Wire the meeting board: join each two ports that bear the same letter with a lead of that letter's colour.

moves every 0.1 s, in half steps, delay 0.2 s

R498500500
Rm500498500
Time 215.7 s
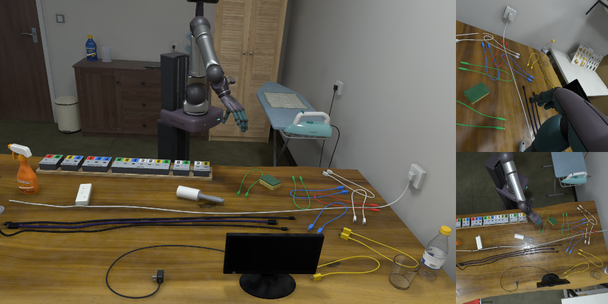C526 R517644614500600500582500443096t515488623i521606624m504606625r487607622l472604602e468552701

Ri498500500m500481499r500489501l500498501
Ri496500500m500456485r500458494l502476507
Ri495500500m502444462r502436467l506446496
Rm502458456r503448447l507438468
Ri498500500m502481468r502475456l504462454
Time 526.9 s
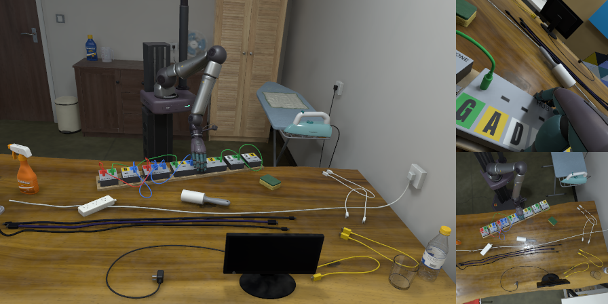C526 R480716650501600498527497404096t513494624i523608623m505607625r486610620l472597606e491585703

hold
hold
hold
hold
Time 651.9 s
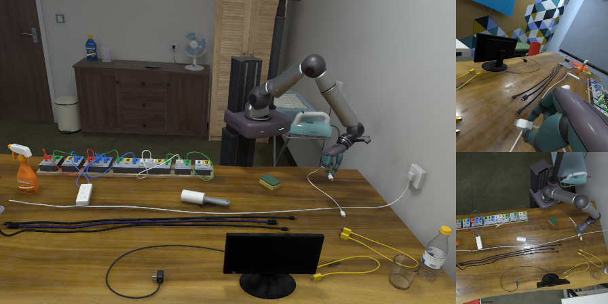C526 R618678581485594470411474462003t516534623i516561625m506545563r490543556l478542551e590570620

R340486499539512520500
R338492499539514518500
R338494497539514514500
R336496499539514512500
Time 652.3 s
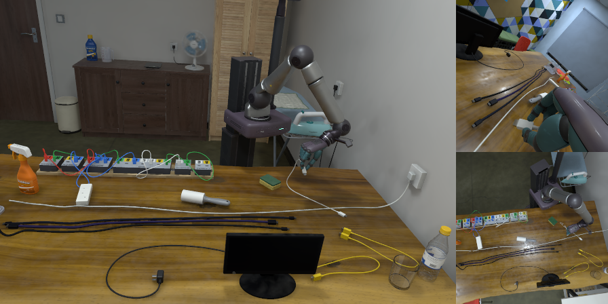C526 R589674582470595496413471461003t516534623i516561625m506545563r490543556l478542551e576563619

R336498499536516508500
R336502503534516506500
R336504507534518504500
R337506515534518502500
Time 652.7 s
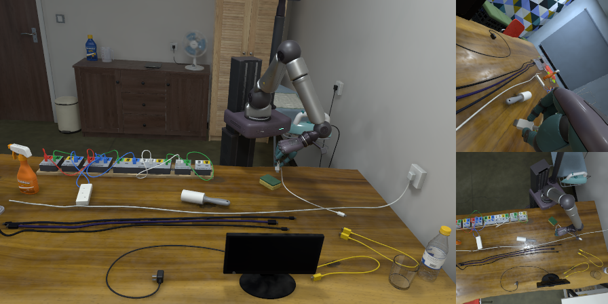C526 R560674582465591521411474463003t516534623i516561625m506545563r490543556l478542551e562560617

R337506521532520498500
R339508531530520496500t501510497i501489496
R342512539528520495500t501505499i501493498
R347516554526520495500
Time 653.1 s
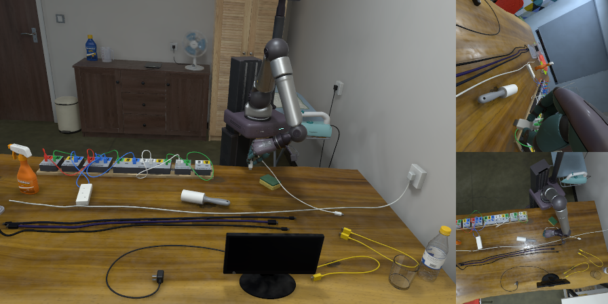C526 R528675586470584545406482470004t516534623i516561625m506545563r490543556l478542551e548560616

R353520568524520493500t500508498i501492498
R366524585522518493500t500511497i501490497
R381528603518516491500t501513496i502488496
R402534621514514493500t501514495i502486495
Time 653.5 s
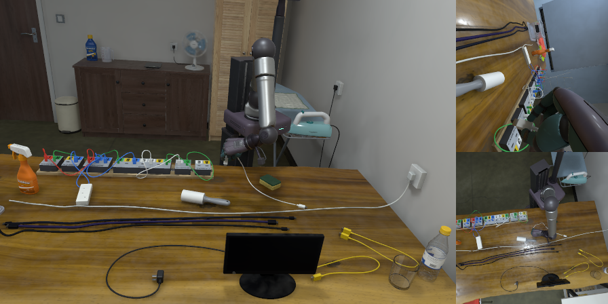C526 R502678598480577561403491479004t516533624i516561625m506545563r490543556l478542551e536561616

R419540633512514493500t501515495i502485495
R431548638510512493500t501516494i502484494
R437556636508510494500i503484494
R447568623506510496500
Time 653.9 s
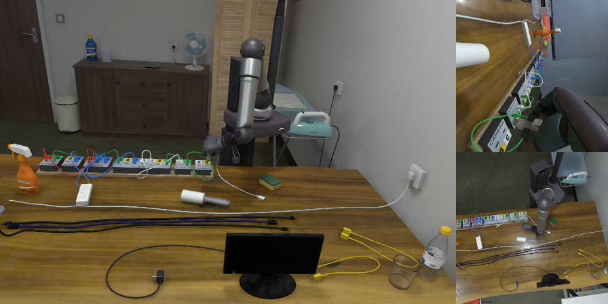C526 R488684617488573568401496487004t516534624i516561625m506545563r490543556l478542551e526563617

R457574600506508496500
R473568566
R486552533
R495528512
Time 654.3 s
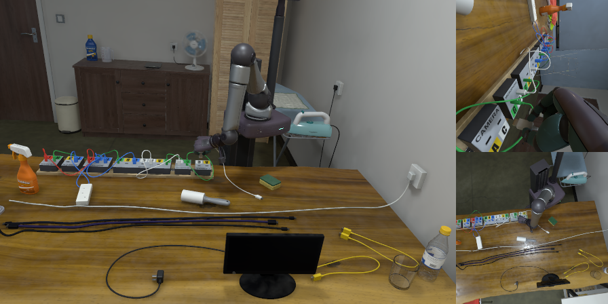C526 R479696638494570571400500492003t516534624i516561625m506545563r490543556l478542551e517571612

Rt500510497i501489496
Rt500505499i500493498
hold
Ri501494498
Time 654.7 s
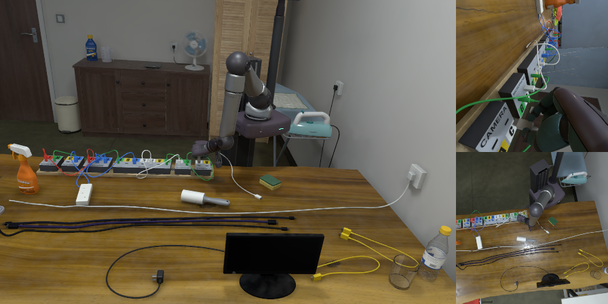C526 R478701640495570572400500492004t516534624i516561625m506545563r490543556l478542551e515575610

Rt500507498
hold
R502500502
R504500504
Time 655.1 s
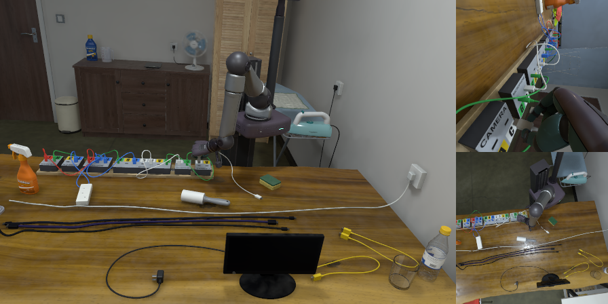C526 R478701640495570572400500492005t516533624i516561625m506545563r490543556l478542551e516575610

hold
R502500502
hold
hold
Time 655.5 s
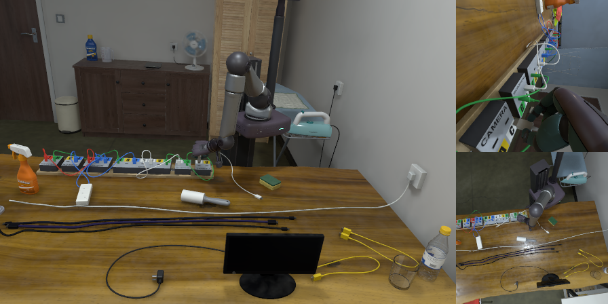C526 R478701640494570572400500492005t516533624i516561625m506545563r490543556l478542551e516575610

R500508500510504499500
R498516498520506497500
R500520496520504497500
R500520498514502497500
R502516500
